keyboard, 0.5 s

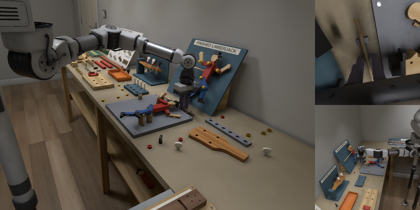R 149 420 888, 0 100 0, -84 0 -54, 18. Base. Camera 440, 2 43 90, 100 -5 0

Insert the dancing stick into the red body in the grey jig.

> r11 x17
